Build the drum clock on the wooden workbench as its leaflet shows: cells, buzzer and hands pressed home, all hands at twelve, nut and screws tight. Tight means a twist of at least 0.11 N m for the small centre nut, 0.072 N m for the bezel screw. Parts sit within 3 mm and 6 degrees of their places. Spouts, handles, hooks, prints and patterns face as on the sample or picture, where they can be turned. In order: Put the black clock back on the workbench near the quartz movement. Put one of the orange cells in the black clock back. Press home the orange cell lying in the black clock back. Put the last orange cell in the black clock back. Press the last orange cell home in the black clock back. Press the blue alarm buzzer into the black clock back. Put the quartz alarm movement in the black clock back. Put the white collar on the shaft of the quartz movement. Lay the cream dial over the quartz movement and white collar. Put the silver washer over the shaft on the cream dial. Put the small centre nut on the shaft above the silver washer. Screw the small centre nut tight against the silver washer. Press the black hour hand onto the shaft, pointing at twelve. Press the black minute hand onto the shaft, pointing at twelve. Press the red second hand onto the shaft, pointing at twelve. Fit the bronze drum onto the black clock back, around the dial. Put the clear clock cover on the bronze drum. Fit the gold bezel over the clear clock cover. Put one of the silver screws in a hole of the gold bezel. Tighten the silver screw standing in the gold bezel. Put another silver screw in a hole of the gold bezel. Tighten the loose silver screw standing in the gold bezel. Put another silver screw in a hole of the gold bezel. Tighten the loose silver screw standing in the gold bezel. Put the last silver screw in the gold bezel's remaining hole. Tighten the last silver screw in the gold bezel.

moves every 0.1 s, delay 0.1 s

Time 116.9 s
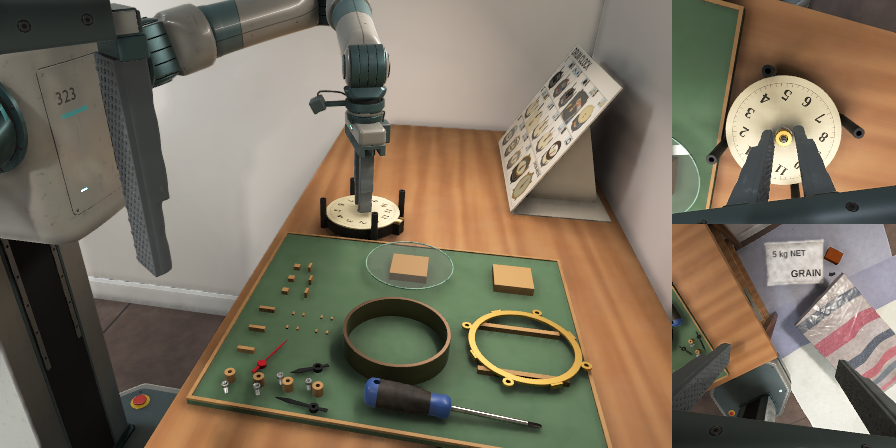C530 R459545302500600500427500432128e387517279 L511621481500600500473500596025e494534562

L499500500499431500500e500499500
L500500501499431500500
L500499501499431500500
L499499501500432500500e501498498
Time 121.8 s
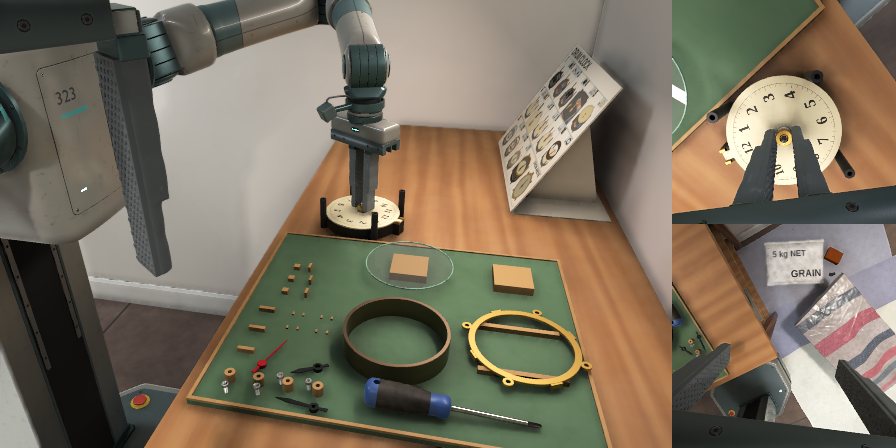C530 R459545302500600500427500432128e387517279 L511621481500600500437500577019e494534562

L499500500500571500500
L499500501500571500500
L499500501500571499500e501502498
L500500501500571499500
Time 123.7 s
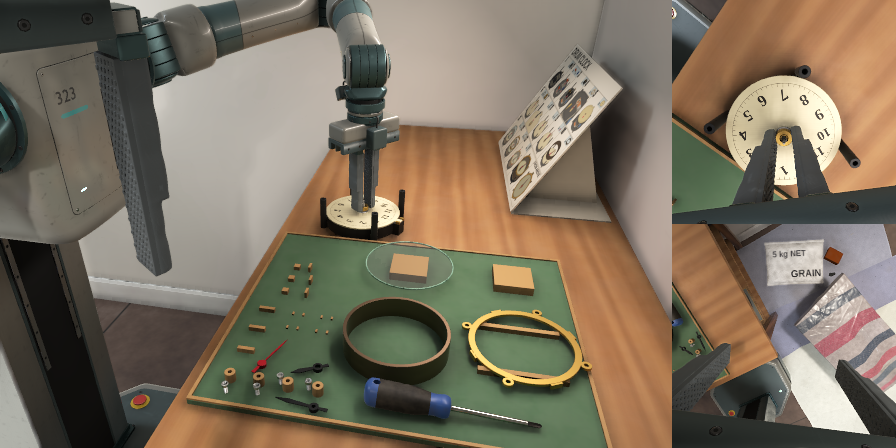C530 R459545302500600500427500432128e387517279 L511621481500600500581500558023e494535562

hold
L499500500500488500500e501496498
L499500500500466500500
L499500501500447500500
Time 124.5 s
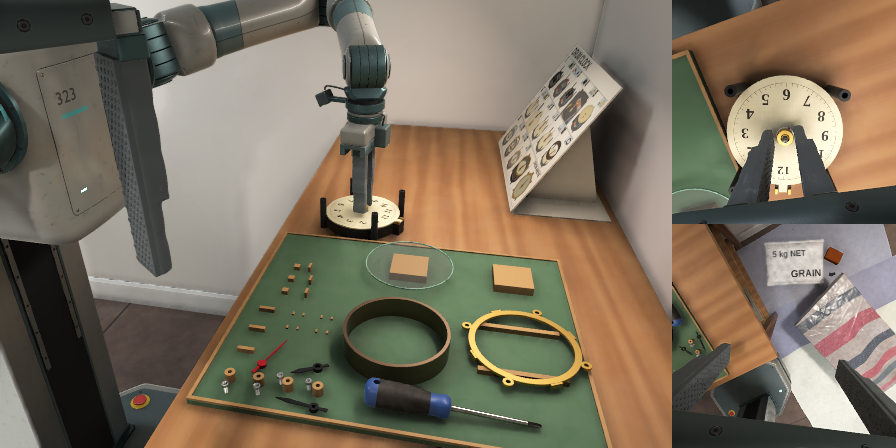C530 R459545302500600500427500432128e387517279 L511621481500600500527500596025e495534562

L500499501500429499500
L499500500500429499500e501499499
L499500500499428500500
L499500500499428500500e500498500
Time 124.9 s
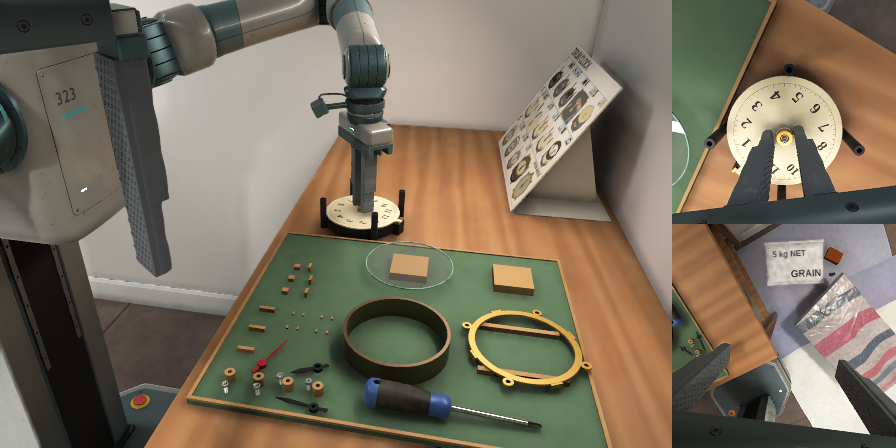C530 R459545302500600500427500432128e387517279 L511621481500600500450500587025e495534562

L499499501499428500500
L499499501500429500500
L499499501500429500500e501498498
L499499501500429500500
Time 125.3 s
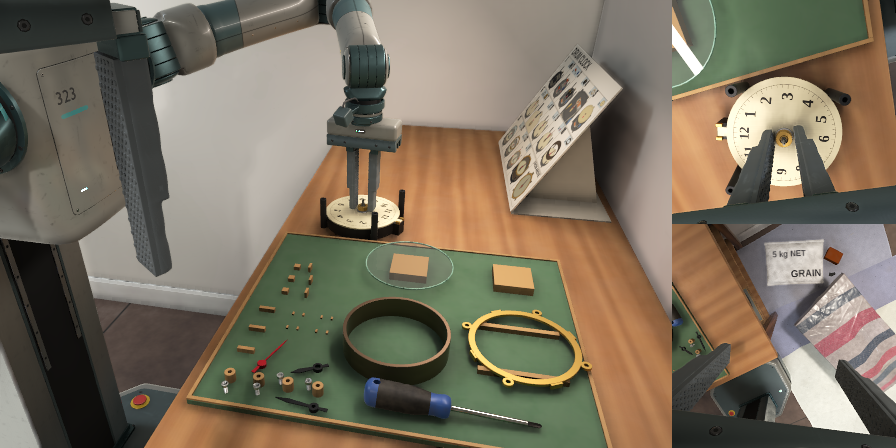C530 R459545302500600500427500432128e387517279 L511621481500600500403500524025e494533562

L500499500500429500500e501496498
L499500501500429500500
L500500501500429500500
L499499501500429500500e500498500
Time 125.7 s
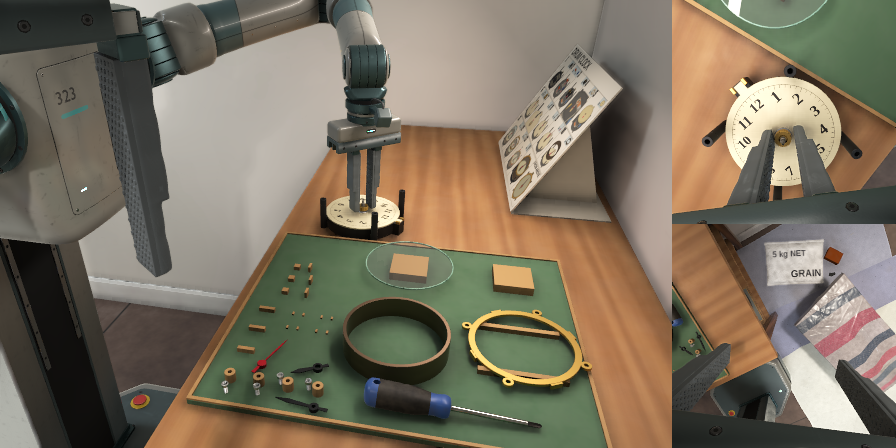C530 R459545302500600500427500432128e387517279 L511621481500600500415500447025e495533562

L500499501500428499500
L499499501500428499500e500496500
L499499500500429499500
L499499500499429500500e500497499
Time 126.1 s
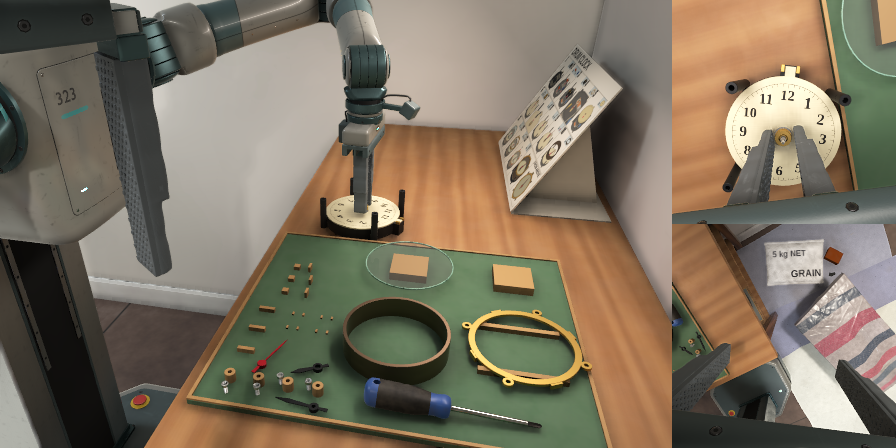C530 R459545302500600500427500432128e387517279 L511621481500600500480500402025e495532562

L499500500499429500500
L499500501500429500500
L499500501500429500500e501498498
L499499501500441500500
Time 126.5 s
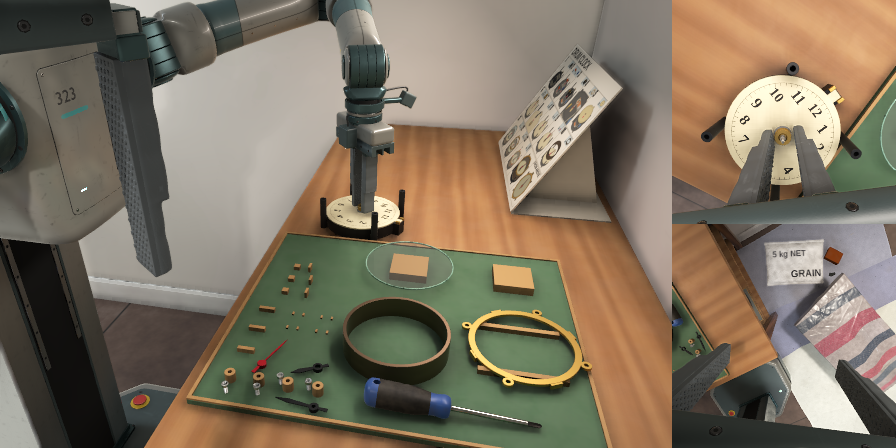C530 R459545302500600500427500432128e387517279 L511621481501600500556499417025e494531562

L500499501500462500500
hold
hold
L499499501500498500500
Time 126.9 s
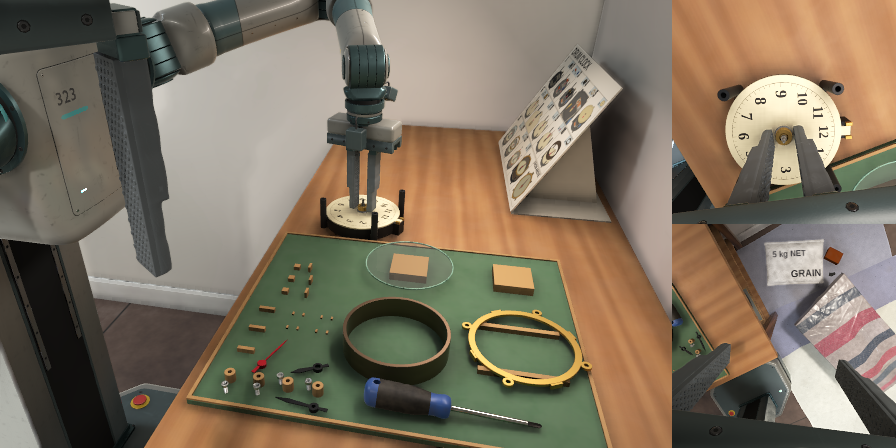C530 R459545302500600500427500432128e387517279 L511621481500600500590500456025e494531561

hold
hold
L499499500500500500475
hold
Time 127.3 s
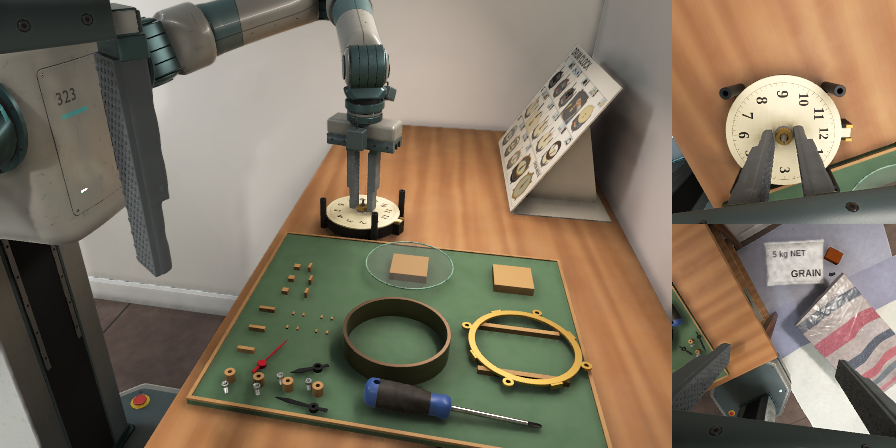C530 R459545302500600500427500432128e387517279 L511621481500600500591500458025e494531561

hold
hold
L499500501499504500500
L499500501499522500500
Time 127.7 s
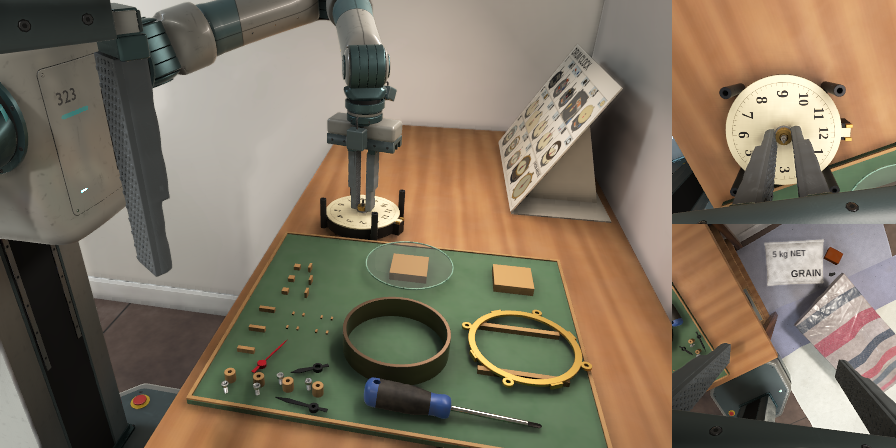C530 R459545302500600500427500432128e387517279 L511621481500600500591500458019e495531561

L499500501500544500500e501501499
L499500501500560500500
L500500500500568500500
L500500500500570500500e501502500
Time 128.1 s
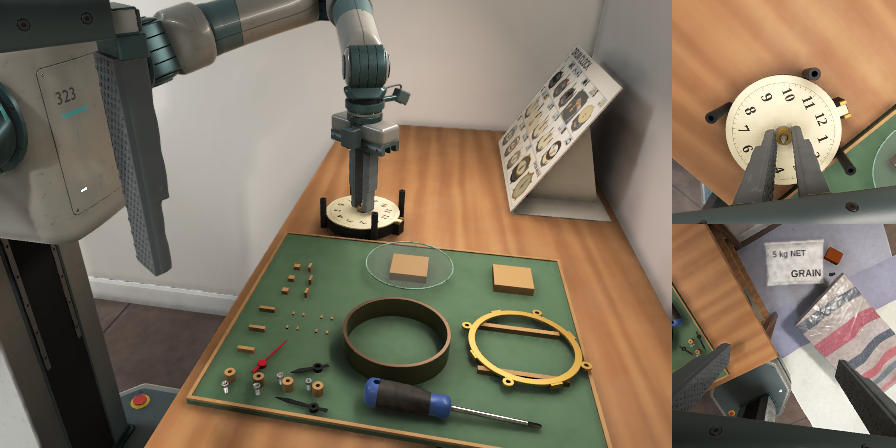C530 R459545302500600500427500432128e387517279 L511621481500600500561500421019e495531561

L500500500500571500500
L500500501500571500500e500499501
L500500500500571500500
L500500500499571500500
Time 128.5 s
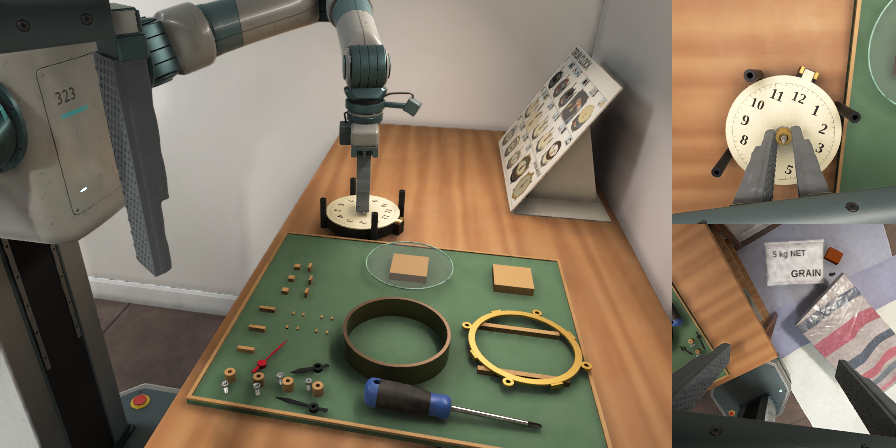C530 R459545302500600500427500432128e387517279 L511621481500600500486500401019e495532561

L499500500499571499500e500504500
L499500500499571499500
L499500500499571500500e500501500
L499500500500571500500
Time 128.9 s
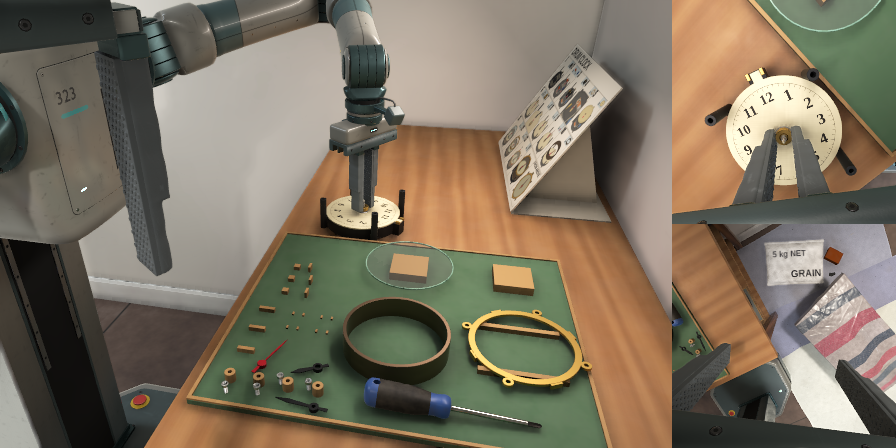C530 R459545302500600500427500432128e387517279 L511621481501600500420500441019e494533562

L499500499500571500500
L499500499500572500500e501501500
L499500499500572500500
L499500499500571500500
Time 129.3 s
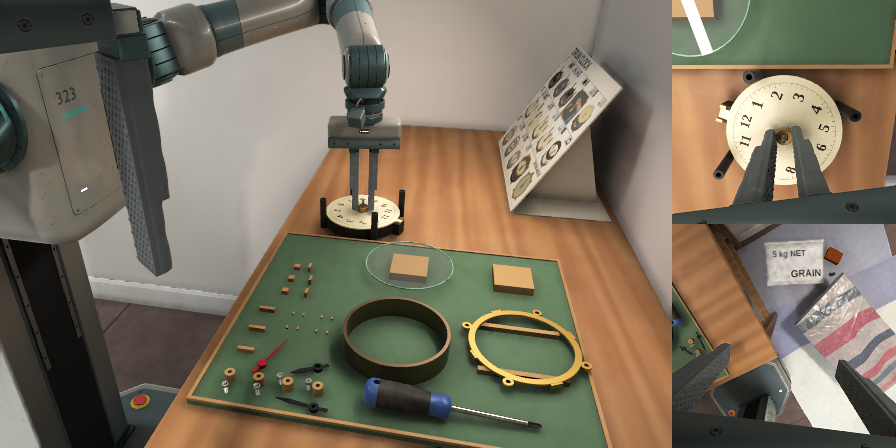C530 R459545302500600500427500432128e387517279 L511621481501600500401500517019e495533562

L498500499500571500500e501502499
L498500500500571500500
L498500500500571500500e500501501
L498500500500571500500
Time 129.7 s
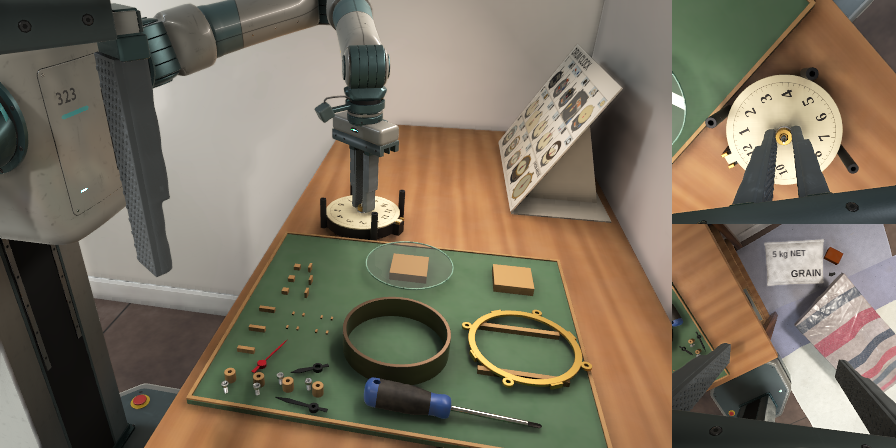C530 R459545302500600500427500432128e387517279 L511621481501600500443500582019e495533562

L498500500500571501500e501502500
L498500500500572501500
L498500500500572500500e501501498
L498500500500571500500
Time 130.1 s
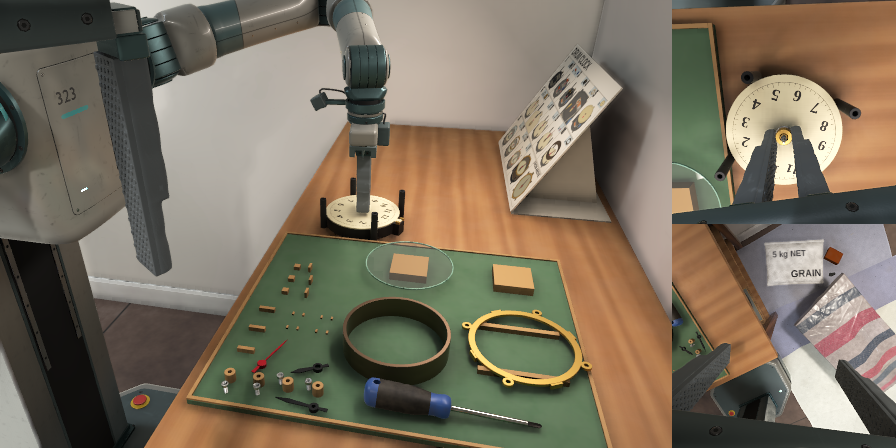C530 R459545302500600500427500432128e387517279 L511621481500600500520500598019e495534562

L498500500500567500500
L498500500500549500500
hold
L499500501500511500500
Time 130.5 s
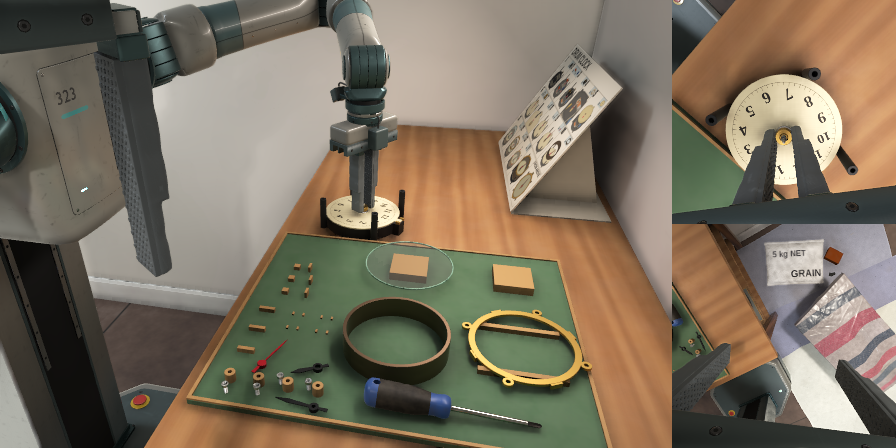C530 R459545302500600500427500432128e387517279 L511621481500600500577500564019e495535562

hold
hold
hold
L499500501500500500510
L499500501500500500506
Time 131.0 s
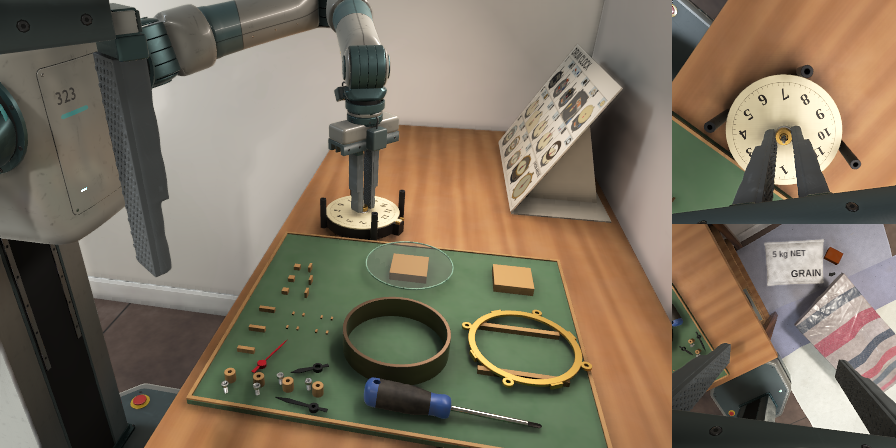C530 R459545302500600500427500432128e387517279 L511621481500600500580500560019e495535562

hold
hold
L499499500500488500500e501496498
L499499500500468500500
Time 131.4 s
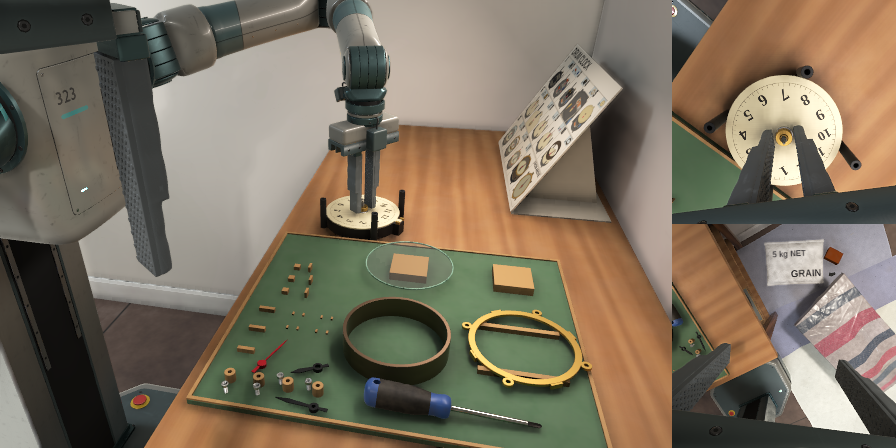C530 R459545302500600500427500432128e387517279 L511621481500600500580500560025e495535562

L499499500500449500500
L499499501500438500500e500497500
L500499501500434500500
L500499501500433500500
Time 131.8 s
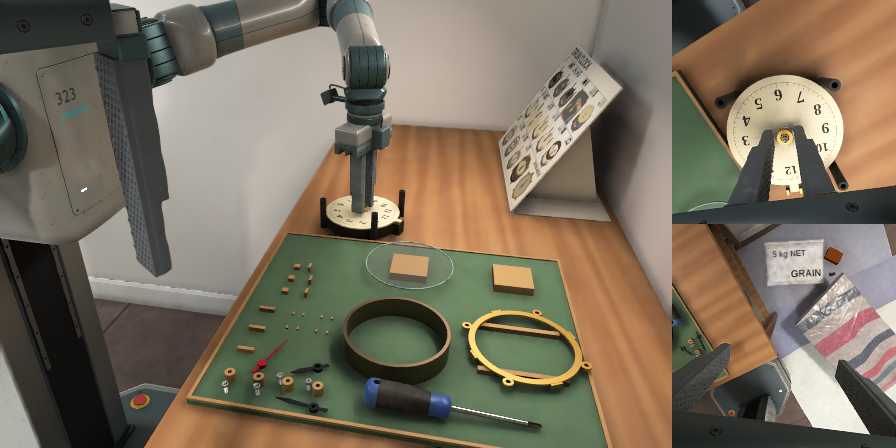C530 R459545302500600500427500432128e387517279 L511621481500600500546500589025e495534562

L499499500499432500500e500499499
L499500500499432500500
L499500501500432500500
L499499501500432500500e501499498
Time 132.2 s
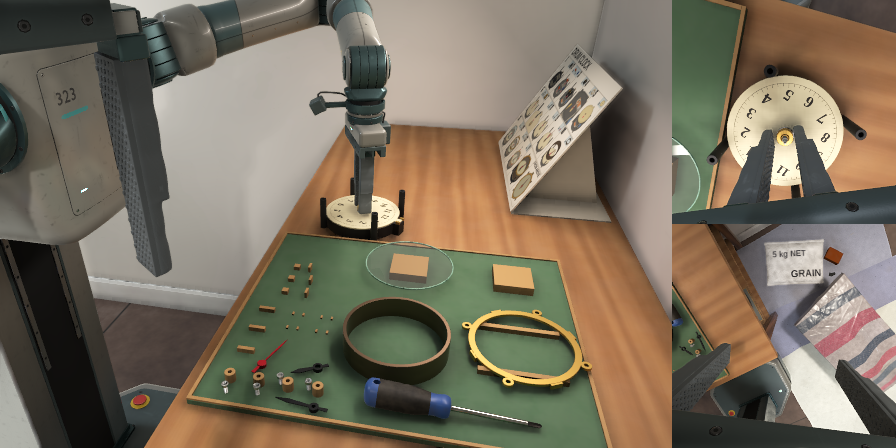C530 R459545302500600500427500432128e387517279 L511621481500600500472500596025e495534562

L499499501500432500500
L499499501500432499500e500496500
L499500501500432500500
L499499501500432500500
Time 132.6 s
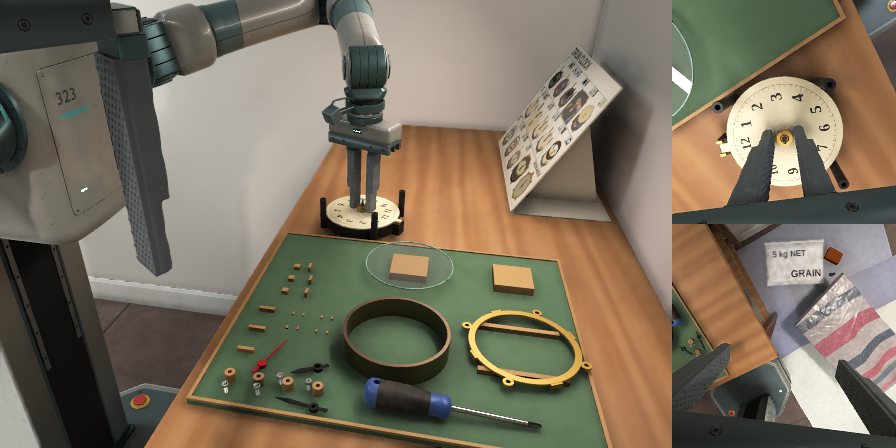C530 R459545302500600500427500432128e387517279 L511621481500600500413500550025e495533562

L500499500499432500500e500499500
L500499500500432500500
L499500501500432500500
L499500501500432500500e501498498
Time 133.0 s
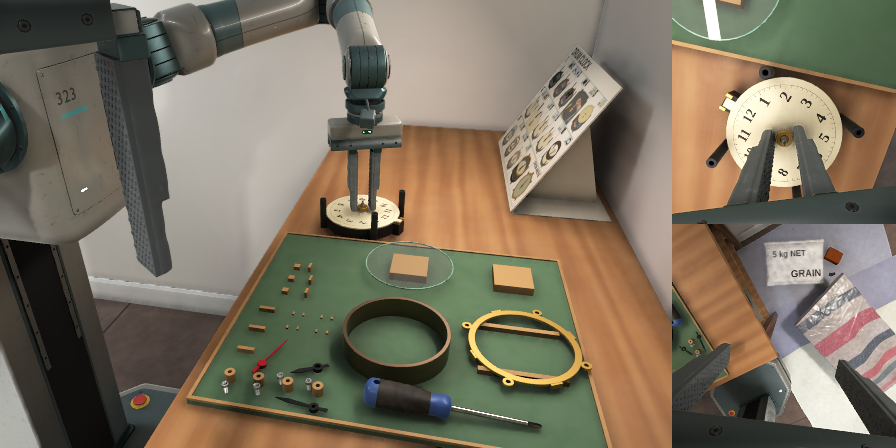C530 R459545302500600500427500432128e387517279 L511621481500600500403500476025e495533562

L499500501500432499500
L499499501500432499500
L499499501500432500500e500497500
L499499501499432500500
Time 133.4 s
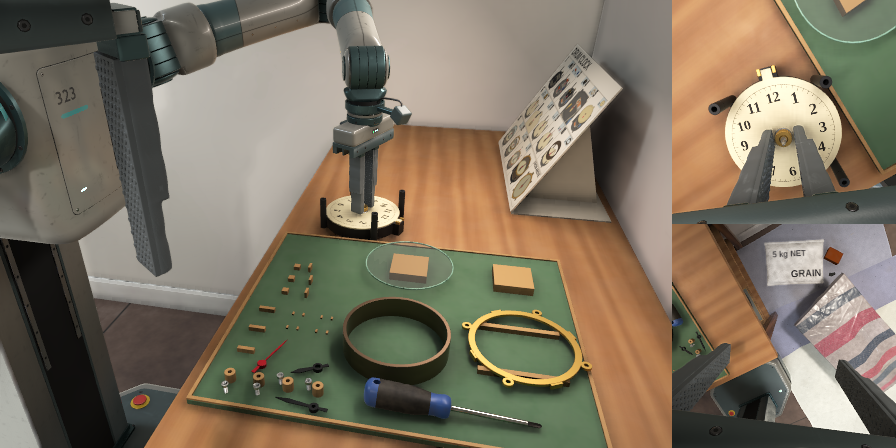C530 R459545302500600500427500432128e387517279 L511621481500600500447500415025e495533562

L500499501499432500500
L500499500500432500500e501498499
L499499500500432500500
L499499500500432500500e501496498
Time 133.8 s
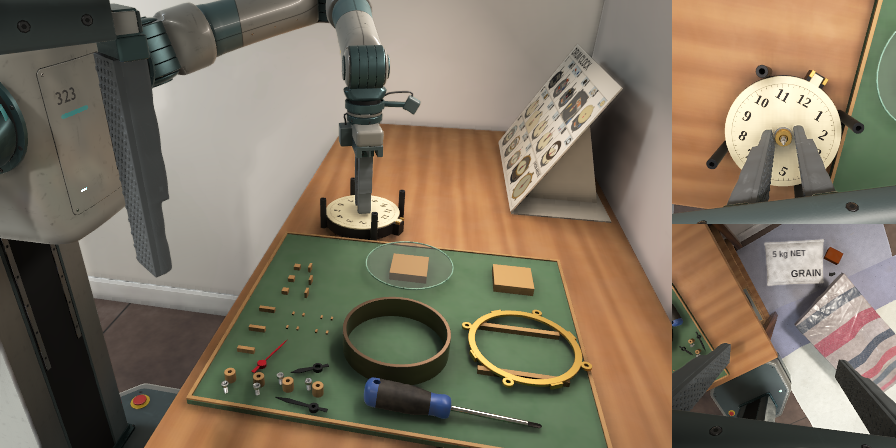C530 R459545302500600500427500432128e387517279 L511621481500600500521500402025e494532562

L499500501500444500500
L499500501500464500500
hold
hold
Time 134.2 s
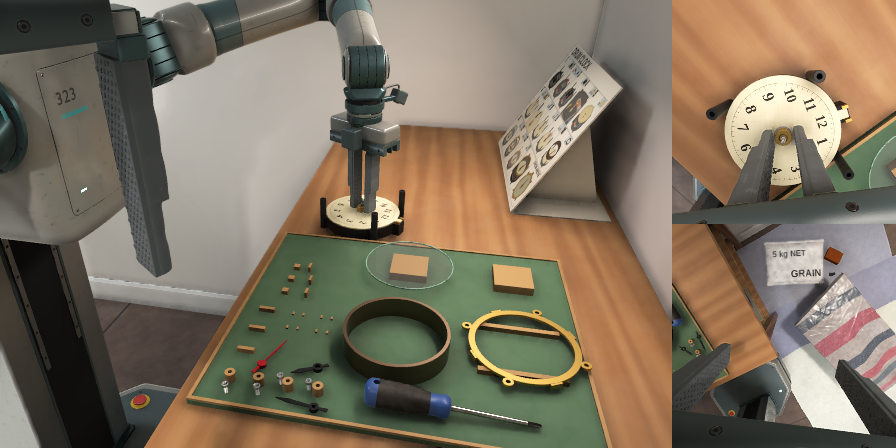C530 R459545302500600500427500432128e387517279 L511621481500600500576500434025e494531561

hold
hold
L499499501500500500475
hold
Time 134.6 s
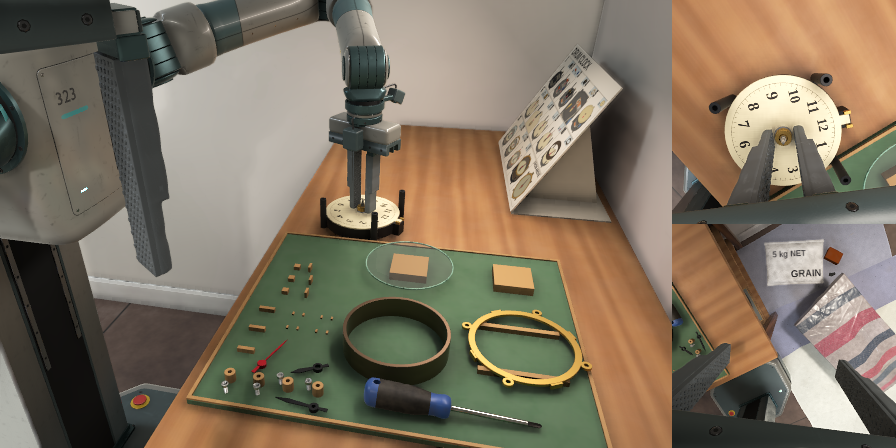C530 R459545302500600500427500432128e387517279 L511621481500600500579500438025e495531561

hold
hold
L500499500500504500500
L500499500500521500500
L499499500500542500500e501501499
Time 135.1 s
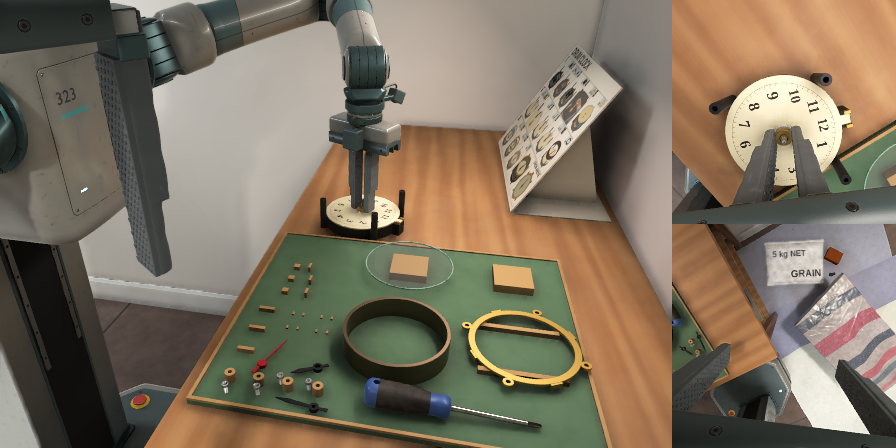C530 R459545302500600500427500432128e387517279 L511621481500600500577500437019e495531561

L499500501500558500500
L499500501500565500500e500500501
L499500501500567500500
L499500501500568500500
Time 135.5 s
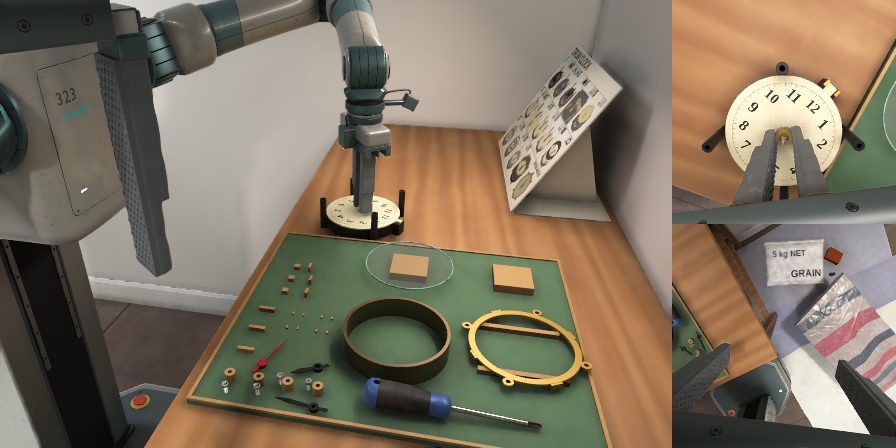C530 R459545302500600500427500432128e387517279 L511621481500600500526500403019e495532561

L499500500500568500500e501502500
L499500500500568500500
L499500500500568500500
L499500500500568500500e501501499
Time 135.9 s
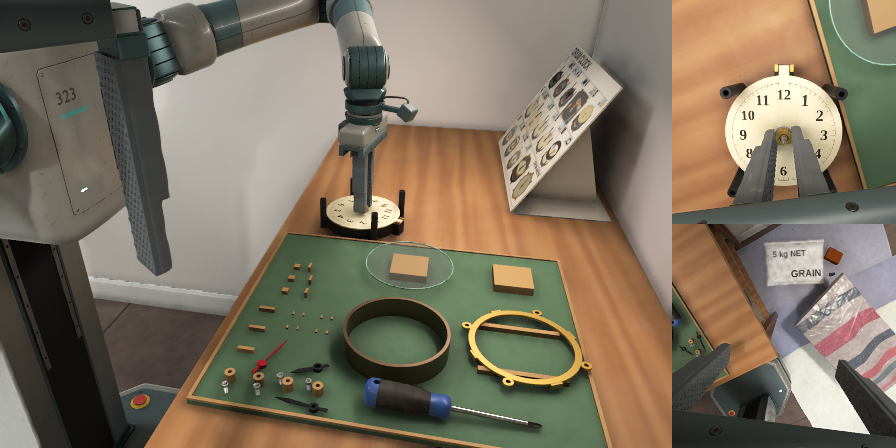C530 R459545302500600500427500432128e387517279 L511621481500600500452500412019e495532561

L499500500500568500500
L499500500500569500500
L499500500500569500500e501502499
L499501500499569500500
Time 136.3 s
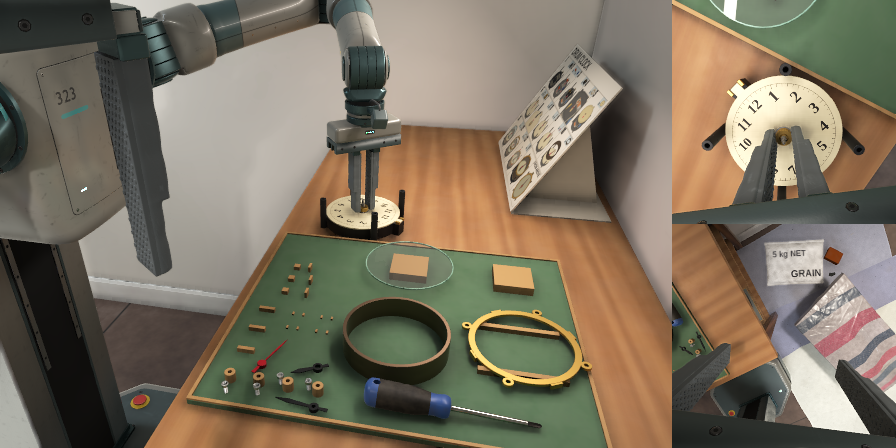C530 R459545302500600500427500432128e387517279 L511621481501600501404501471019e495533561

L499501500499568500500e500501499
L499501500499568500500
L499501500500568500500
L499501500500568500500e501502499
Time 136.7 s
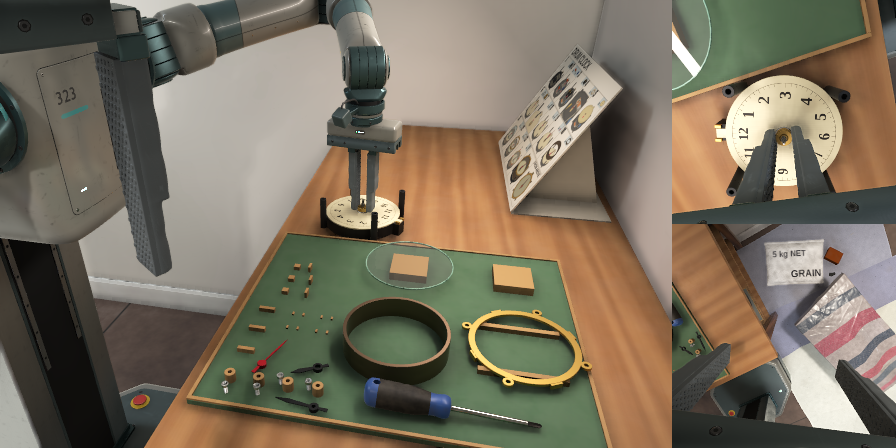C530 R459545302500600500427500432128e387517279 L511621481500600500411500545019e495533562

L499501500500568500500
L498501500500568500500
L498501500500569500500e501502499
L498501500500567500500
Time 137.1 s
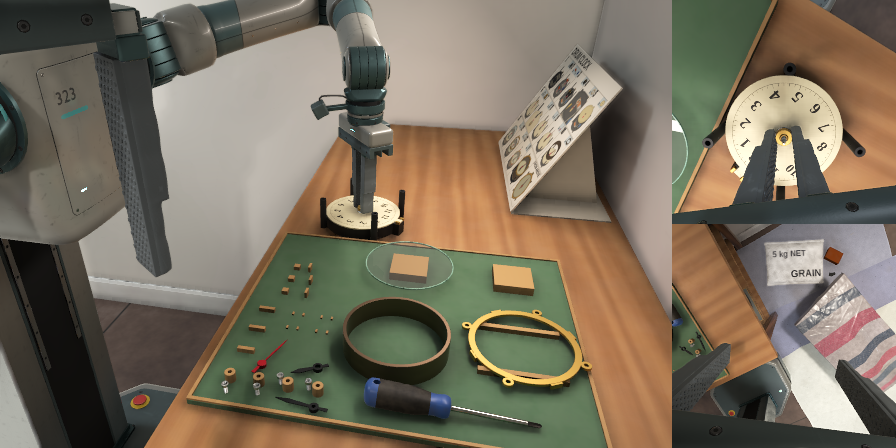C530 R459545302500600500427500432128e387517279 L511621481501600500467500594019e495534562

L498501500500559500500
L498501500500549500500e501501499
L498501500500540500500
L498501500500533500500
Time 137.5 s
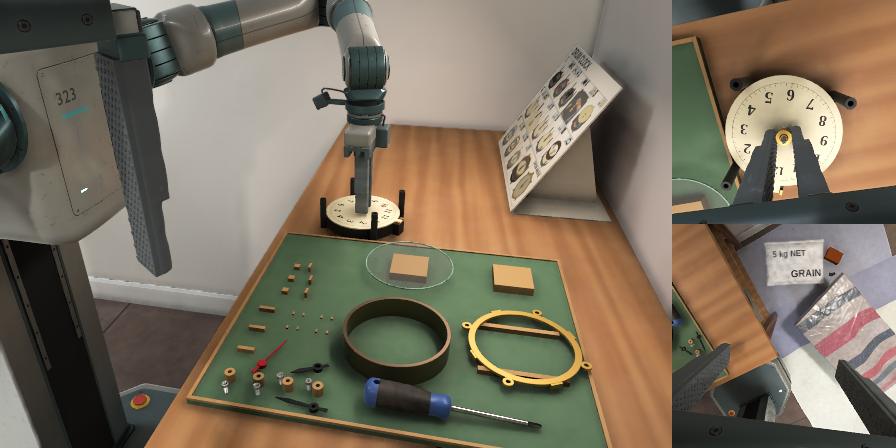C530 R459545302500600500427500432128e387517279 L511621481501600500531500595019e495534562

L498501500500523500500
hold
L499501501
hold
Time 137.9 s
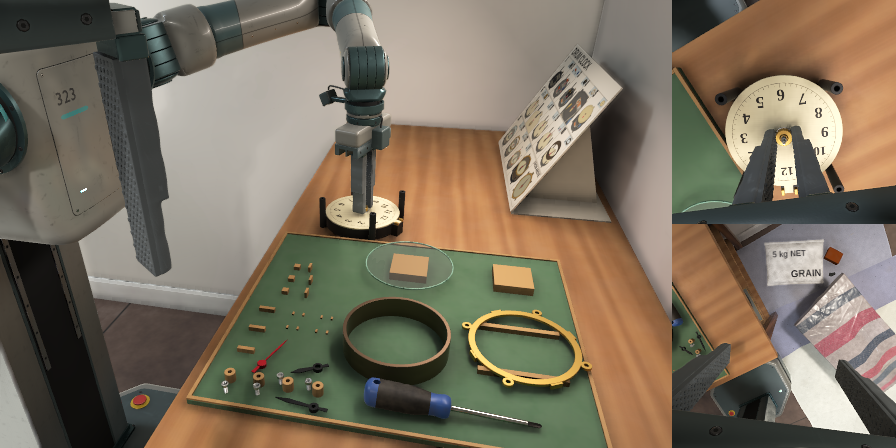C530 R459545302500600500427500432128e387517279 L511621481501600500552500585019e495534562

hold
hold
L499499501500500500500
hold
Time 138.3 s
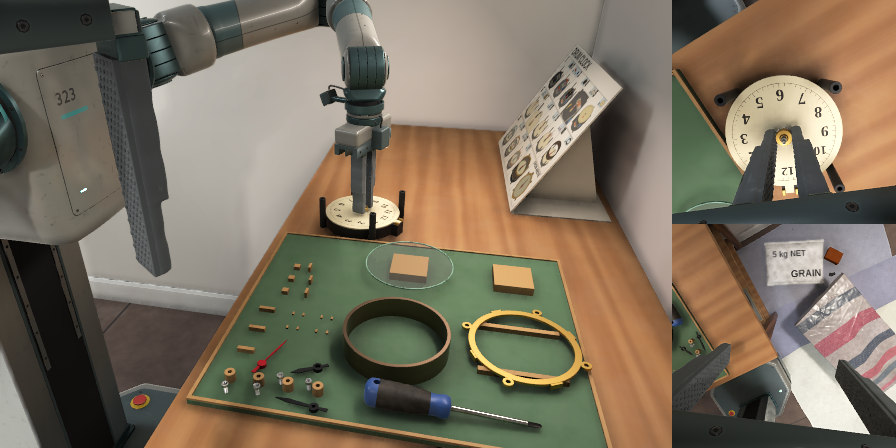C530 R459545302500600500427500432128e387517279 L511621481501600500553500585019e495535562

hold
hold
L499499501500500500510
L499499501500500500506
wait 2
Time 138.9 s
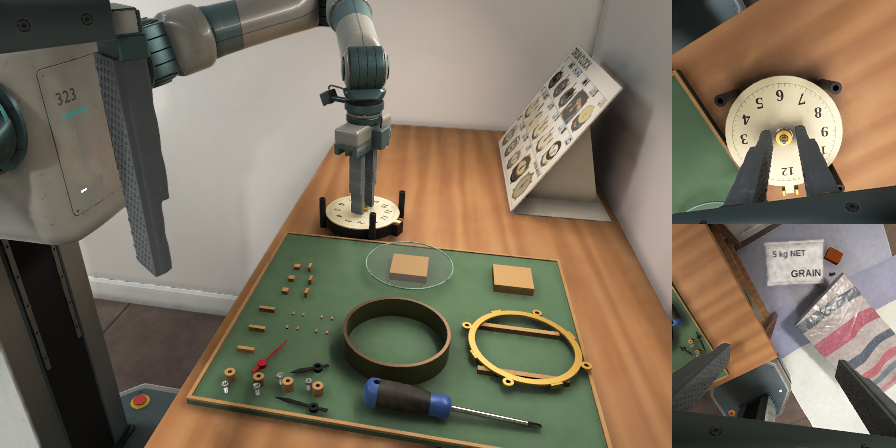C530 R459545302500600500427500432128e387517279 L511621481501600500553500585024e494534562

L500498500
L499494500
L499485500
L499471501
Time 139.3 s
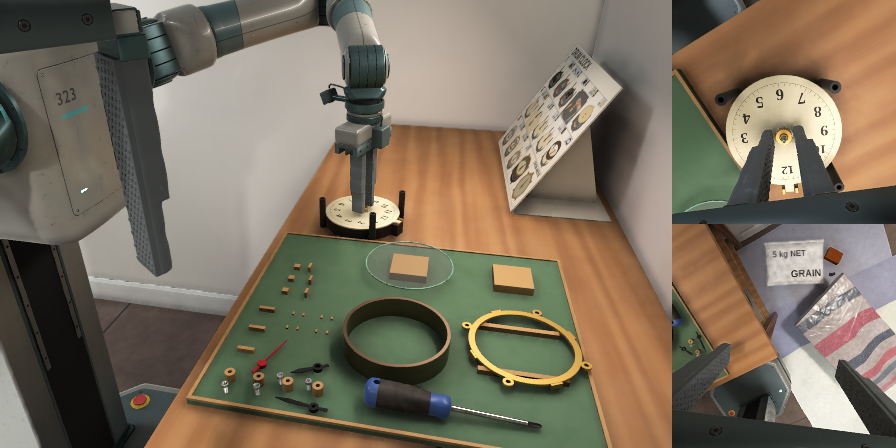C530 R459545302500600500427500432128e387517279 L511620481501600500553500585025e494534562

L498460497500498500500
L497456487500495500500e502475489
L494461471500491500500e512474472
L491472450500487500500e523473453
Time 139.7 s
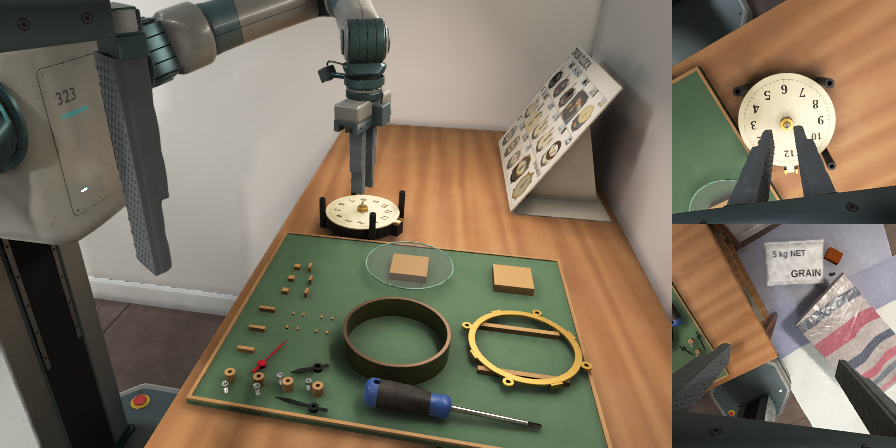C530 R459545302500600500427500432128e387517279 L510608479501600500550500586025e493529562

L488483433500485501500e531476436
L486492423500483501500e534480423
L485496419500483500500e532485418
L484499418499482500500e526487415
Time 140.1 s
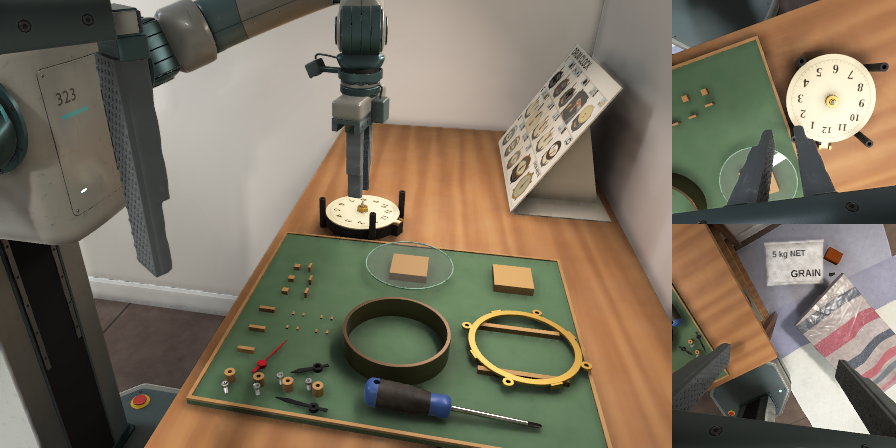C530 R459545302500600500427500432128e387517279 L507603457500600501535499594025e502521544

L484499418499482500500e521490414
L484500419499482500500e515492415
L484499419499483500500e509494415
L484500418499483500500e504496415
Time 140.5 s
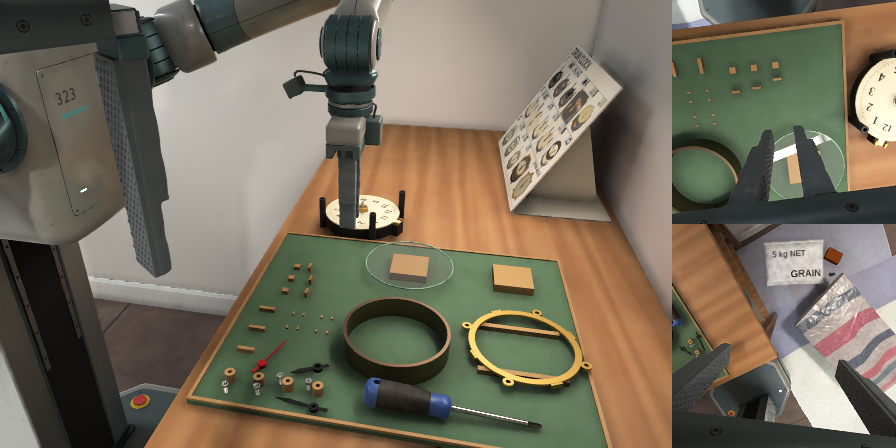C530 R459545302500600500427500432128e387517279 L502603430500600501515499599025e510516516

L485499418499483499500e499498416
L485499418499483499500e494500417
L485502420499483499500e489502419
L485508422499483500500
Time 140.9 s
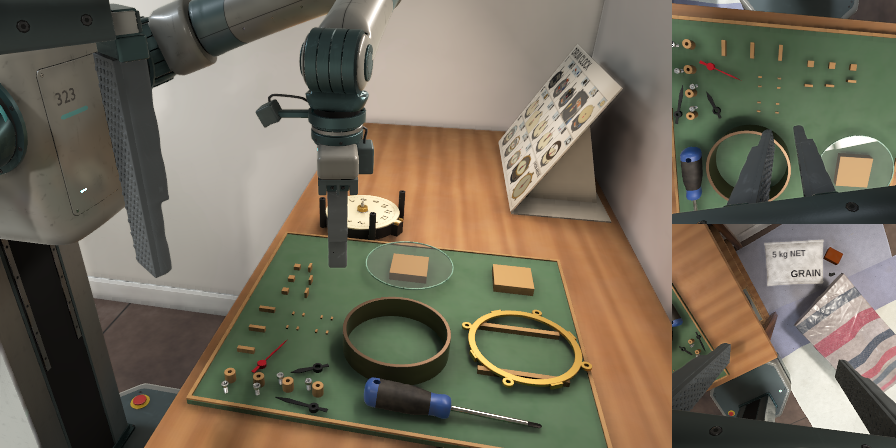C530 R459545302500600500427500432128e387517279 L498603403500600501496499600025e510515488

L487517431498484500500
L490529447498485500500
L494535466498488499500
L498532483
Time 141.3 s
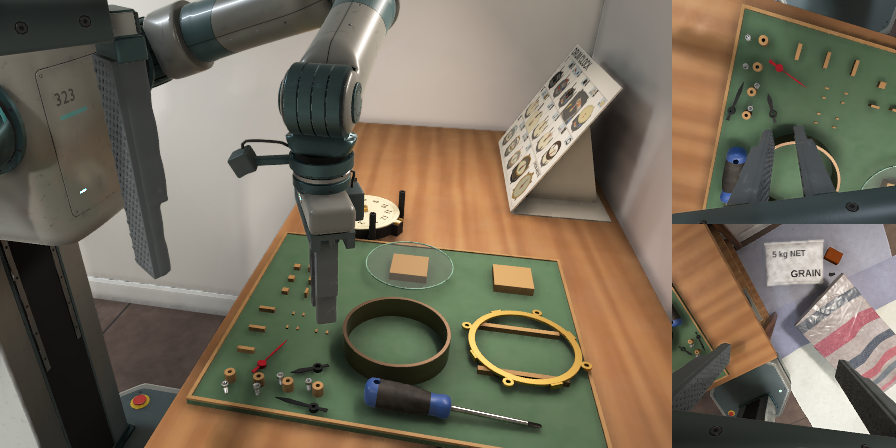C530 R459545302500600500427500432128e387517280 L494609381500600501478499598025e506518464

L499523494
L500512499
hold
L499501501500500500500
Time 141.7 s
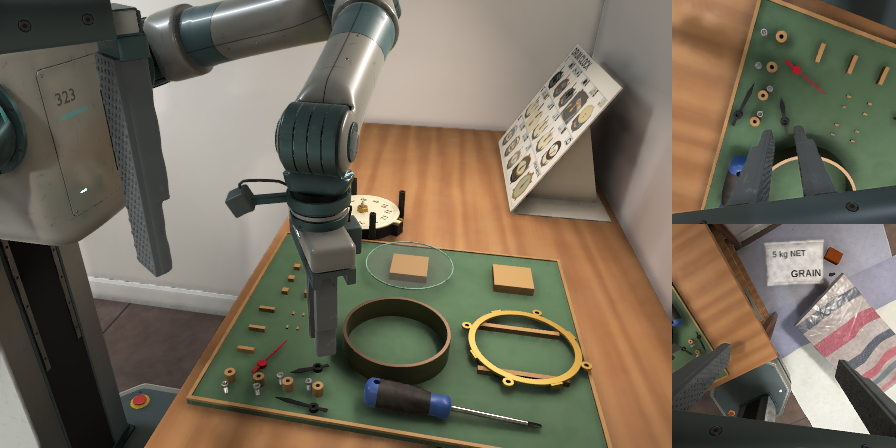C530 R459545302500600500427500432128e387517280 L493617378500600500474500596025e506524459

hold
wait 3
L500499502
L500499503
hold
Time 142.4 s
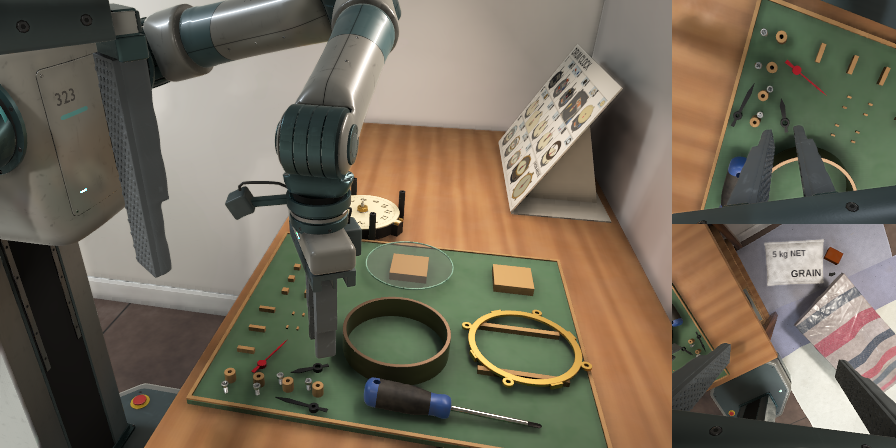C530 R459545302500600500427500432128e387517280 L493617378500600500474500596025e506524459

L500499502
hold
hold
L496503501500500500495
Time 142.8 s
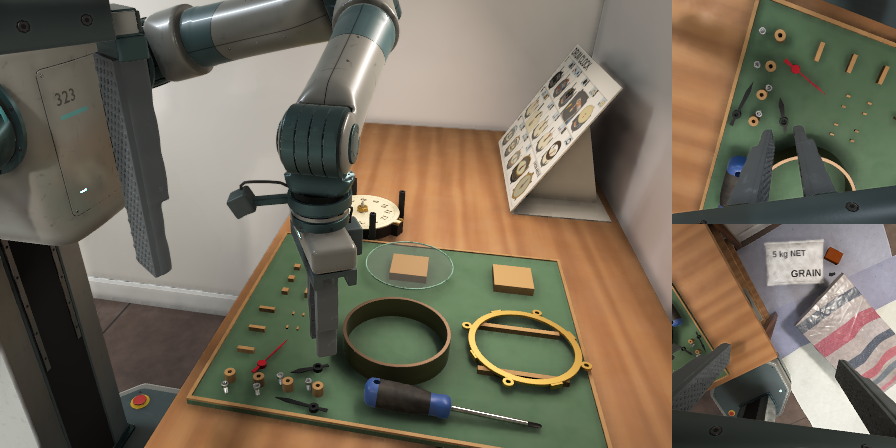C530 R459545302500600500427500432128e387517280 L494617378500600500474500596025e506524459

L493507500
L493515500
L495520500
L497521501
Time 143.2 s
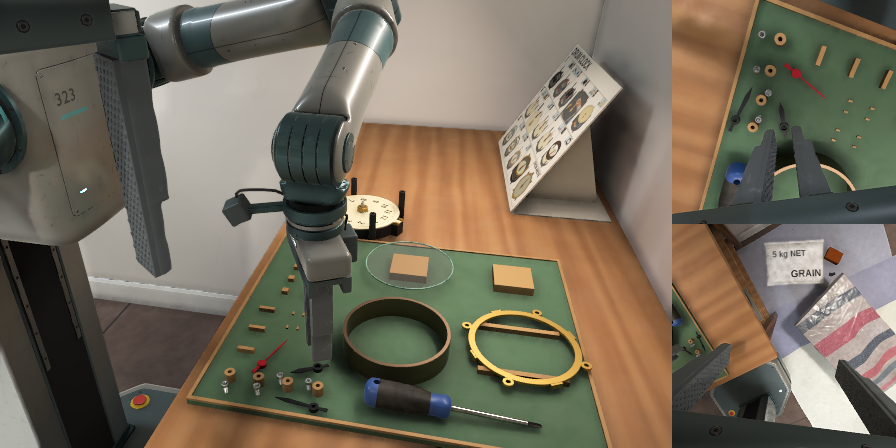C530 R459545302500600500427500432128e387517280 L492620378500600500474500596020e506525458

L499517502
L499513502
L499509501e500506497
Le499503496
